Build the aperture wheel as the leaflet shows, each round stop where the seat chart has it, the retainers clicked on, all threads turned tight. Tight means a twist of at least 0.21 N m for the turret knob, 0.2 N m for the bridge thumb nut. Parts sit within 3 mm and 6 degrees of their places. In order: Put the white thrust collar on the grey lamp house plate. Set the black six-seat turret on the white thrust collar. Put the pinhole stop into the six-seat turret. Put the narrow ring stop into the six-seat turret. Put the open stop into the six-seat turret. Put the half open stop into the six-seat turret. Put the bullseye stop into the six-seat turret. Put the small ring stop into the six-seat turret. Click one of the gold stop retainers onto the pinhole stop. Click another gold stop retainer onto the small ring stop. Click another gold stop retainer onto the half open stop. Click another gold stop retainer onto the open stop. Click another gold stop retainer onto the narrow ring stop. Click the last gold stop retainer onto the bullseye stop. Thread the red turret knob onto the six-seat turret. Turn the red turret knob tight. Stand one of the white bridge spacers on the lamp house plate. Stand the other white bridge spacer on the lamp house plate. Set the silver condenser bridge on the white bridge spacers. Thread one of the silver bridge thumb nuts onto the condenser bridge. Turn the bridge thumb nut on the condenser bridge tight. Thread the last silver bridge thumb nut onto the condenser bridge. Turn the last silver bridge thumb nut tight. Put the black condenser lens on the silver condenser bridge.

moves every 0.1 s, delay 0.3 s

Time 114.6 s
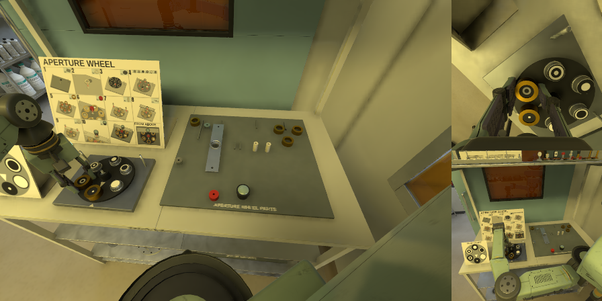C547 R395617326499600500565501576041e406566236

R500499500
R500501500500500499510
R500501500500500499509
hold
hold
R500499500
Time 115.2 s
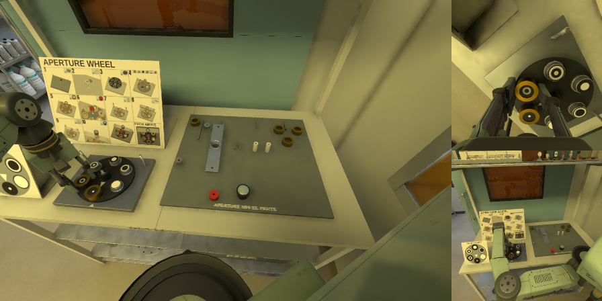C547 R395617326500600500566500576045e406566237

R500491500
R501480500
R502467500
R505460501
R516465505
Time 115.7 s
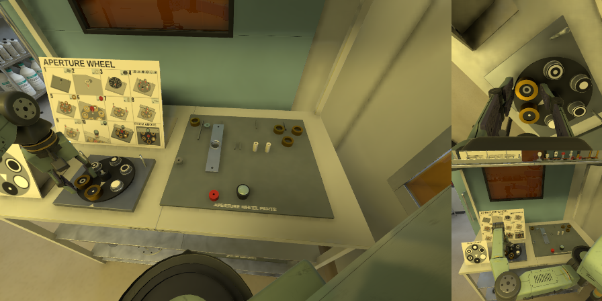C547 R395614326500600500566500576050e406564237

R528476508500500500504
R539489511e503487509
R549499514500501500500
R552505515
R552505516500502500500
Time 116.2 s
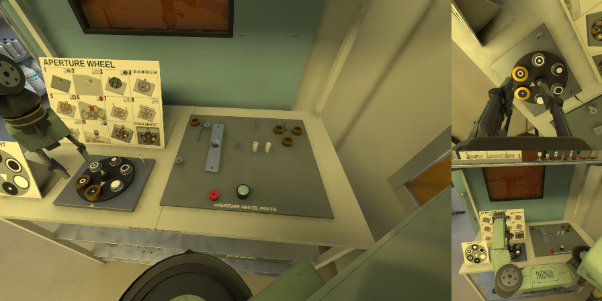C547 R404598328500600500566500576052e408555241

R553505516500503499500
R552505515500503499500
R553505515500503499500
R552505515
R553505515500502499500
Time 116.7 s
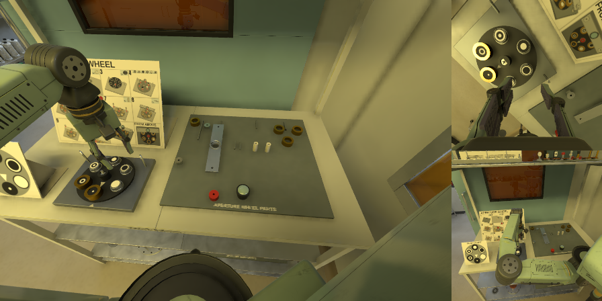C547 R432600337500600500568500573054e409552252

R553505515500503500500
R551505515501503500500e513492536
R552505516501503499500e515492537
R553504515500503499500
R553504515500503499500
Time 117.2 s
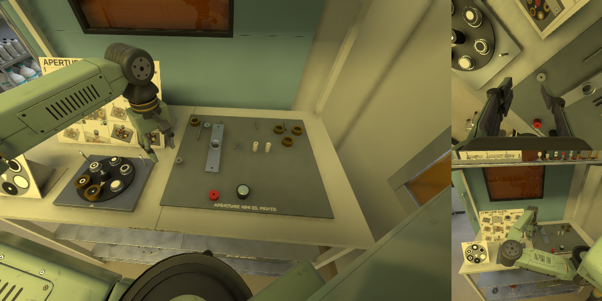C547 R460603345499600499572501570054e413549271

R552505516500503500500e519512545
R553505516501503500500e522515546
R553505515
R553505515500502499500
R552505515500503499500
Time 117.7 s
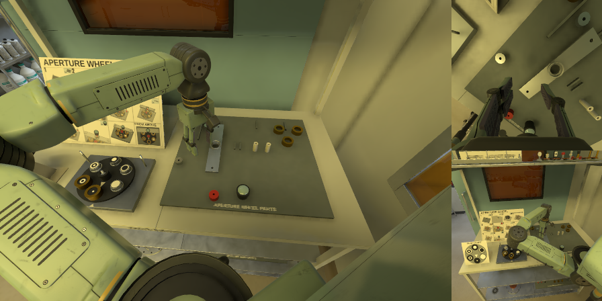C547 R488605354499600499575501566054e424550295

R551505515501503500500
R552504515501503500500
R552504515501503499500
R552505516501503499500
R552505515500503500500
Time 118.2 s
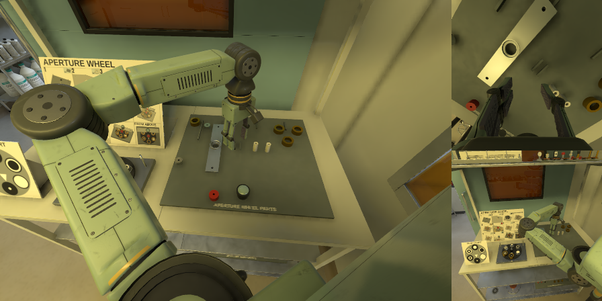C547 R517608362499600500578501562054e444550315

R553505515500503500500
R551505515501502499500
R544504513501502499500
R536504511
R526503509501501499500
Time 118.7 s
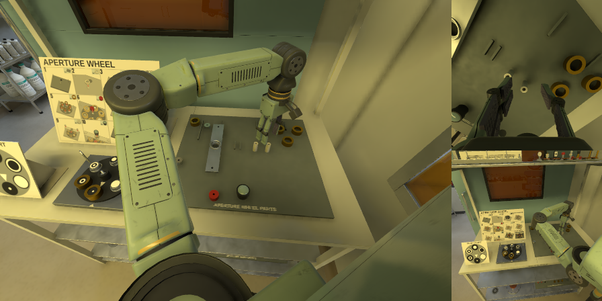C547 R546610370499600499581501558054e469553328

R517502506
R509500503501501500500
hold
hold
hold
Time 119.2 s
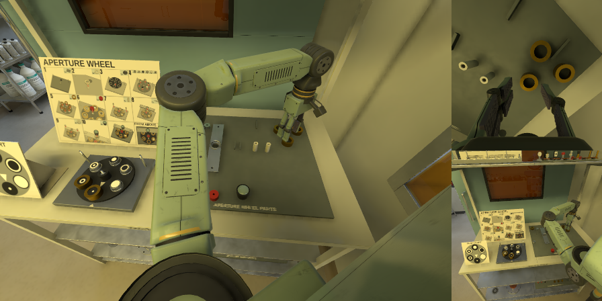C547 R561612375500600500583500556054e482555332

R499510500
R499519500
R499523500
R499519500
R499513500
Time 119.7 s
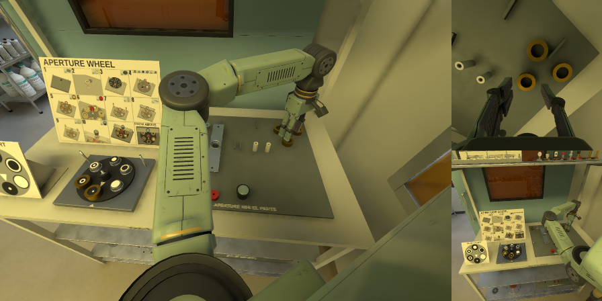C547 R561615375499600500583500556054e482557333

R500506501
hold
hold
R500500499500500500477
hold
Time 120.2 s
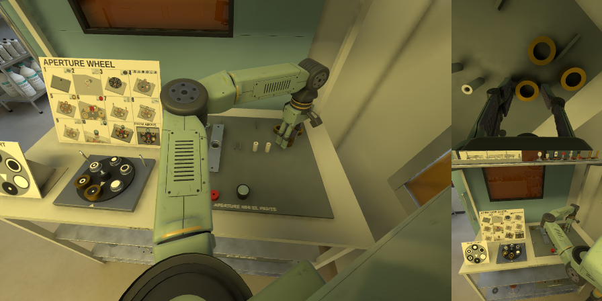C547 R561622375500600500583500556054e481560333

hold
hold
hold
hold
hold
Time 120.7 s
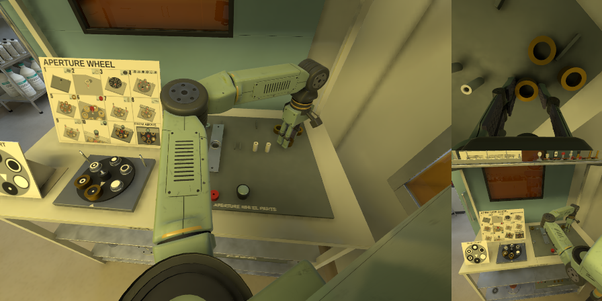C547 R561622375500600500583500556041e481559333

hold
hold
hold
R499490500
R495480499
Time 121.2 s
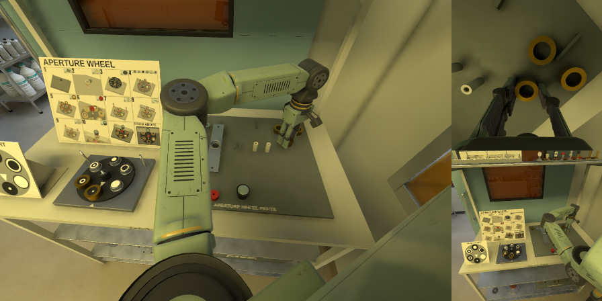C547 R561622375500600500583500556041e481559333

R484474497
R471476495
R459483493
R451491492
R447495491
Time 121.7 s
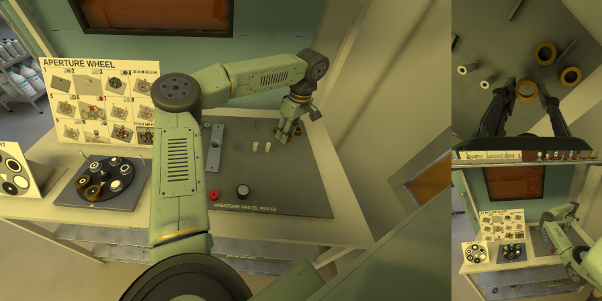C547 R554612374500600501583500556040e475554330

R446497490499501500500
R448497490
R448497491
R448496491
R447496491499501500500
